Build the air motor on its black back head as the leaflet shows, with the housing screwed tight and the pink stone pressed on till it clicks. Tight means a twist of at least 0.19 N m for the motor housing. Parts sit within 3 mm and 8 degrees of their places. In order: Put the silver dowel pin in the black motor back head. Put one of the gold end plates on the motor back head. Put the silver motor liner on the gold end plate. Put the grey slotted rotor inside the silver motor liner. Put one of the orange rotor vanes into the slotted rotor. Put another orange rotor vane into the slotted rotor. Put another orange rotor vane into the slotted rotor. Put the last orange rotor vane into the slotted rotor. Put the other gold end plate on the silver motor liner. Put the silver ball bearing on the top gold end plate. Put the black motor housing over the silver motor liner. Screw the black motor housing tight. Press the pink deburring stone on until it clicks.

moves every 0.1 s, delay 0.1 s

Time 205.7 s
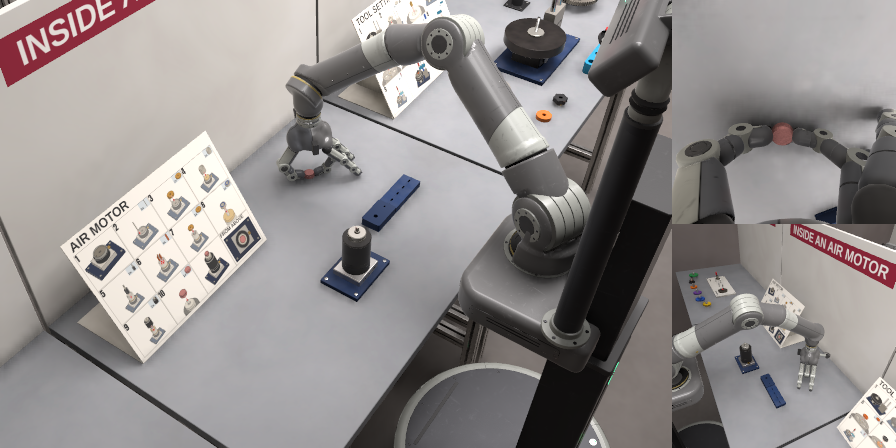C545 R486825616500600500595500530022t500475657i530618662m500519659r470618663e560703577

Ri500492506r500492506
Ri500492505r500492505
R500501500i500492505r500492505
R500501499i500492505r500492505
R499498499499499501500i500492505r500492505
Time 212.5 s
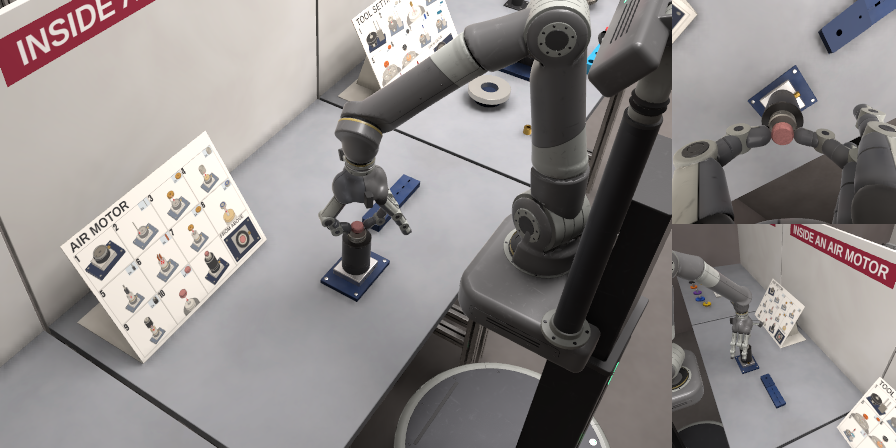C545 R515790534501600501595499531031t500470657i530600675m500524660r470600674e591660522

R501485500t500485514i500520487m500520516r500520487
R502477499t500487515
R504471498i500511491m500508509r500509492
R510467495i500507494r500506494
R515465490t500499502r500505495
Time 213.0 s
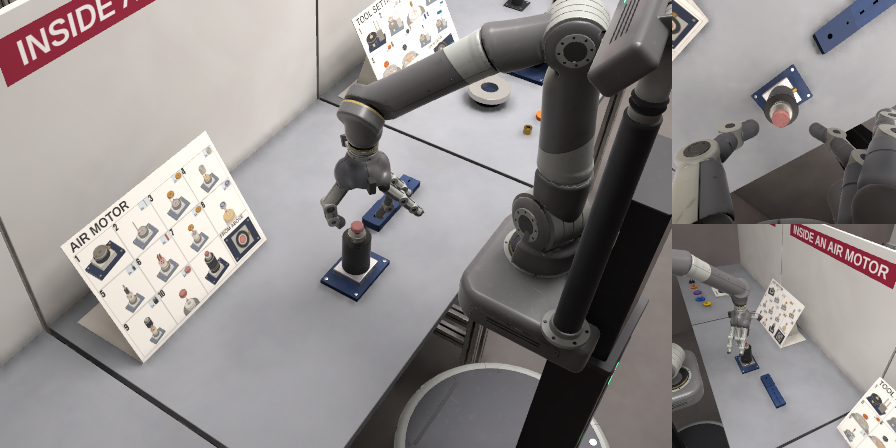C545 R517777533500600501595499530069t500453674i530621660m500545676r470620660e600659509

R519466486i500503497
R520469485499500500500t500500499
R518475488r500501499
R515481491e518504484
R512485493e517501500
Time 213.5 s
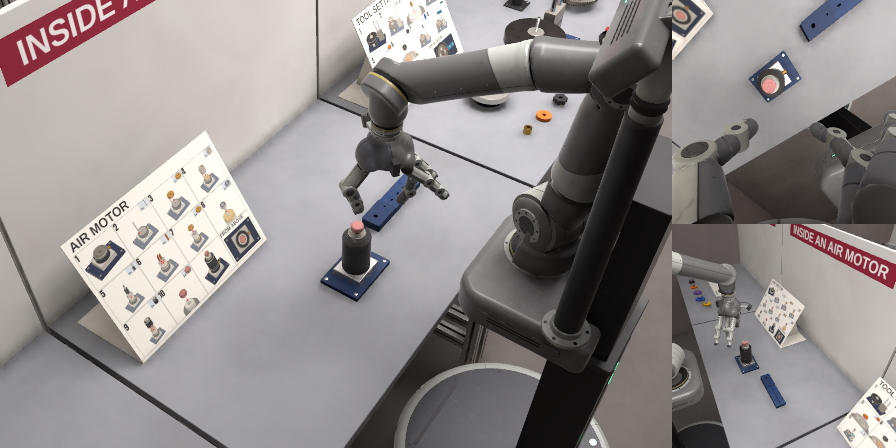C545 R527761526499600501595501530070t500452674i530624657m500545676r470624657e614661489

R509488495e516499510
R506491496e512499513
Re505499509
hold
hold
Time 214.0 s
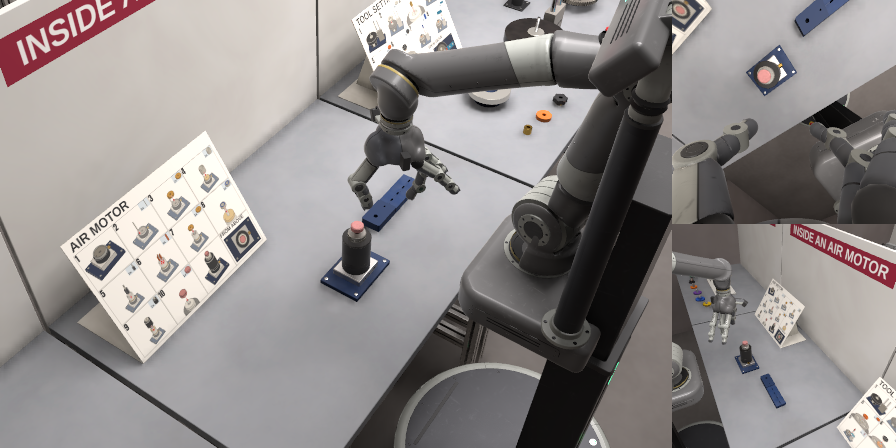C545 R529757524500600500595500530070t500452674i530624657m500545676r470624657e619661493

hold
hold
hold
hold
hold
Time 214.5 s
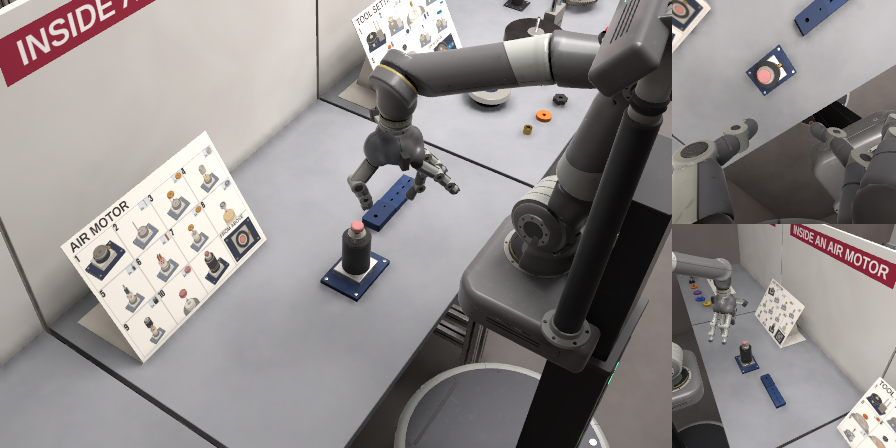C545 R529757524500600500595500530070t500452674i530624657m500545676r470624657e619661493

hold
hold
hold
hold
hold
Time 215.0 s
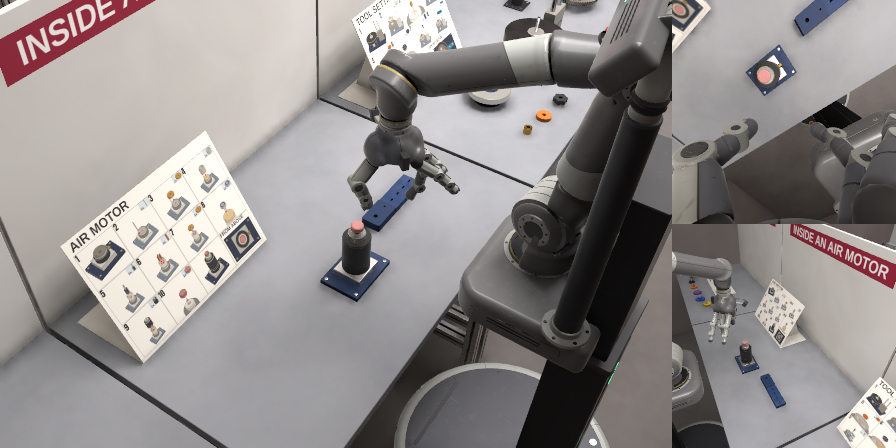C545 R529757524500600500595500530070t500452674i530624657m500545676r470624657e619661493

done
